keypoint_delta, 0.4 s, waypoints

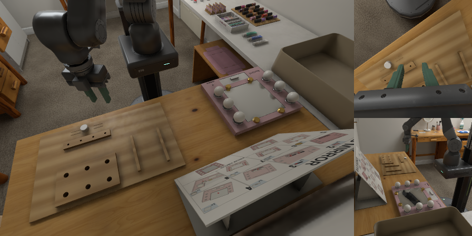R -266 404 380, 1 100 0, 99 -1 -11, 39. Base. Camera 553, -2 81 59, 100 3 0

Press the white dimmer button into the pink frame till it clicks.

R404527473501500475497501523 B500500500
